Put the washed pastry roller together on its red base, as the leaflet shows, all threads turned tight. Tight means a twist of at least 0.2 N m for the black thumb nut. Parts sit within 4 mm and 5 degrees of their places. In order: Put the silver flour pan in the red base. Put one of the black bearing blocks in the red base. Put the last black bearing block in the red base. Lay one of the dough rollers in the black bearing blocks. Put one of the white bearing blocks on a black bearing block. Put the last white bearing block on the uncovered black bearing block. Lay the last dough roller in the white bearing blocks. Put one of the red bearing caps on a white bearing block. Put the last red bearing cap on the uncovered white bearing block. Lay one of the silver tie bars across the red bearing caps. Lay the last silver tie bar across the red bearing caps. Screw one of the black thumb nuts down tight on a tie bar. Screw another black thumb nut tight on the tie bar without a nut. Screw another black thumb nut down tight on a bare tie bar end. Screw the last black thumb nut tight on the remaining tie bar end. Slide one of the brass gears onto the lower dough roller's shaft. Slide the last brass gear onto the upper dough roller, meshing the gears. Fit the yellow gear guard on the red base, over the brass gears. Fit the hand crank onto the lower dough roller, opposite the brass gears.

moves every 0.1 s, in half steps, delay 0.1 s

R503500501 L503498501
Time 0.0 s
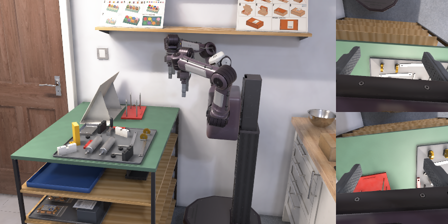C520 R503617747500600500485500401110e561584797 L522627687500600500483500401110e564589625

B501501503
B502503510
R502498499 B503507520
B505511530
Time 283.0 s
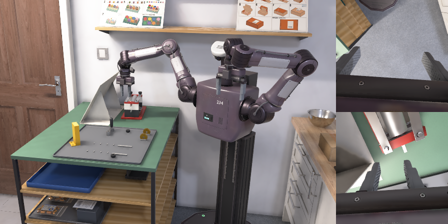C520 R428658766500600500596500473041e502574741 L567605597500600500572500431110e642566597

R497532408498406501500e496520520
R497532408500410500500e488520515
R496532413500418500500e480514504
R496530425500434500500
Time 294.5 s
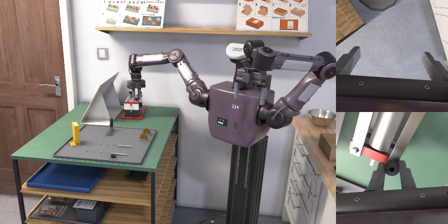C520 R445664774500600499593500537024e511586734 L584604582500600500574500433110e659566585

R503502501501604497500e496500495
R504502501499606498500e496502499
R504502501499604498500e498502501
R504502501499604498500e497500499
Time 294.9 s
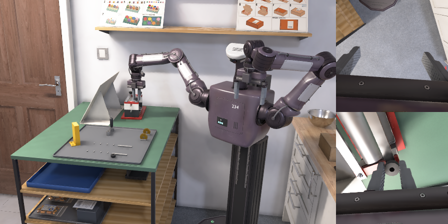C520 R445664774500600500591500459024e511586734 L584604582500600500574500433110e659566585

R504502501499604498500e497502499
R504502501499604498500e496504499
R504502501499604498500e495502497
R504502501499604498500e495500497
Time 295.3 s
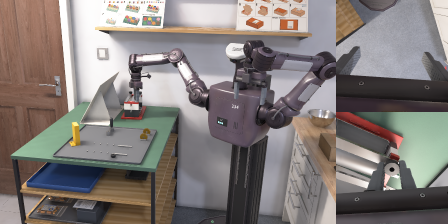C520 R445664774500600500535500406024e511586734 L584604582500600500574500433110e659566585

R504502501499604498500e496502499
R504502501500604500500e496502499
R504502501500604500500e497502499
R504502501499604498500e496504499
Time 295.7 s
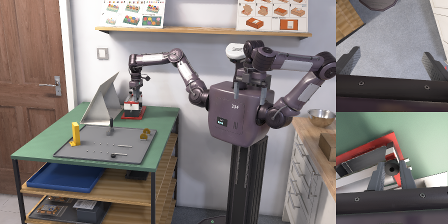C520 R445664774500600500458500409024e511586734 L584605582500600500574500433110e659566585

R504502499500604500500e496506506
R504502499500604500500e499510509
R504502501500596500500e496510506
R504502501500560500500
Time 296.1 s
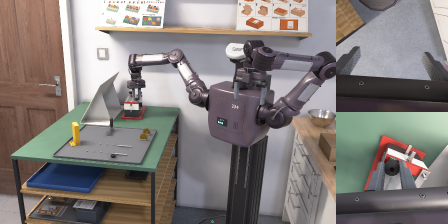C520 R445664774500600500406500466024e511587735 L584604582500600500574500433110e659566585

hold
R504502501500504500500
hold
hold
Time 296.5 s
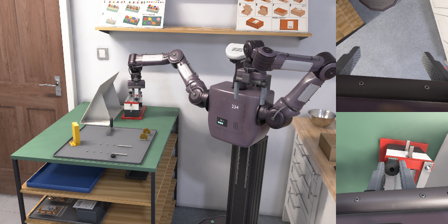C520 R445664774500600500401500483024e511588736 L584604582500600500574500433110e659566585

R504502499500500500518
hold
hold
hold
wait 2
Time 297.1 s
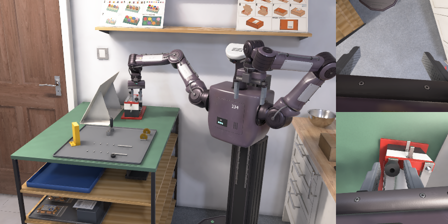C520 R445665774500600500401500483042e511588736 L584604582500600500574500433110e659566585

R503498501500492500500
R503498501500456500500
R503498501500418500500
R503498501500402500500e497474478
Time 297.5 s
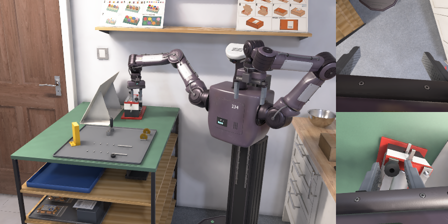C520 R445665774500600500408500461042e511587735 L584604582500600500574500433110e659566585

R504498501500400500500
R504498501500398500500
R502498499498398501500
R502498499498400501500
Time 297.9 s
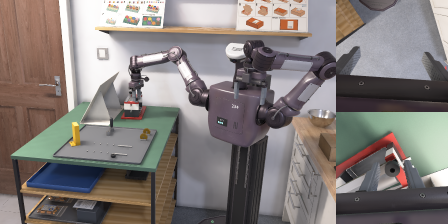C520 R445665774501600500472500404042e510581729 L584604582500600500574500433110e659566585

R503498501501400502500
R504498501501398502500
R504496501500400500500
R503498501500400500500e489486474
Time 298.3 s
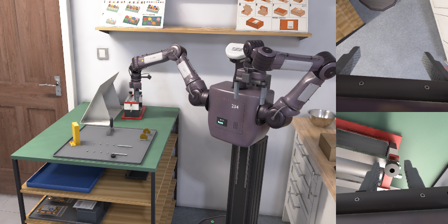C520 R445665774500600500540500408042e511578726 L584604582500600500574500433110e659566585

R502498499500400500500
R502498499500400500500
R502498499498400501500
R503498501499400503500
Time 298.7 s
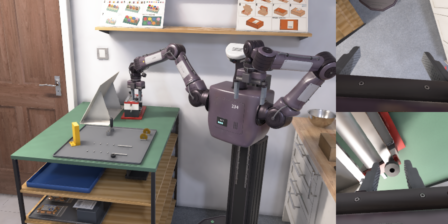C520 R445665774501600500593499463042e508575721 L584604582500600500574500433110e659566585

R503498501501400502500
R504498501500398500500
R502498499500398500500
R502498499498400501500
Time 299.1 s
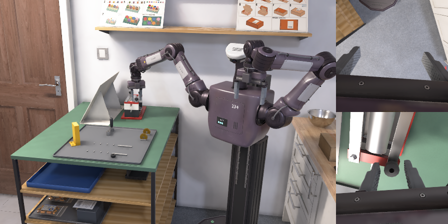C520 R445665774501600500592499540042e506574717 L584604582500600500574500433110e659566585

R504498501498400501500
R503498501500400500500
R503498501501400502500
R503498501498400501500
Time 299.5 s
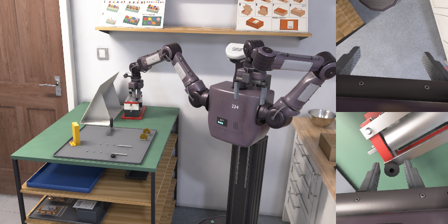C520 R445665774501600500537499593042e503575714 L584604582500600500574500433110e659566585

R502498499498398501500
R502498499498400501500e474516492
R504498501500400500500
R503498501500400500500
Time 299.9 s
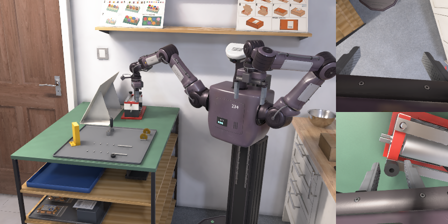C520 R445665774501600500461500592042e498577712 L584604582500600500574500433110e659566585

R504500499498406501500
R502498499498442501500
hold
R504498501500498500500
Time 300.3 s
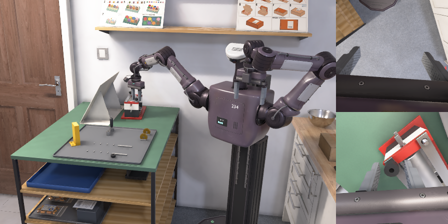C520 R445665774500600500418501558042e494580711 L584604582500600500574500433110e659566585

R504498501500500500460
R502498499500500500460
R502498499500502500460
hold
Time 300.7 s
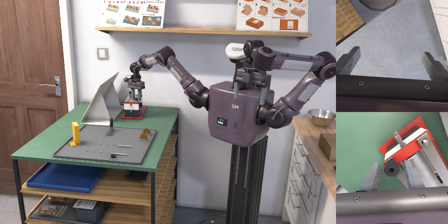C520 R445665774501600500418501557042e494580711 L584604582500600500574500433110e659566585

hold
R503498501501500502472
R503498501
hold
